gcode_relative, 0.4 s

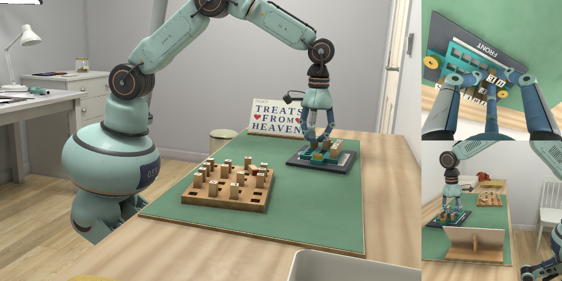R 560 19 66, 0 0 -100, 11 99 0, 20, tips 0 -18 146, 16 9 146, -16 9 146. Base. Camera 652 -1195 345, -31 92 -24, 94 33 3

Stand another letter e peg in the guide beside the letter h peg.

G91 G1 X-0.2 Y-0.1 Z13.4 A0.0 B0.0 C0.0 S22.6
M100 (index) 1.2 1.0 0.0
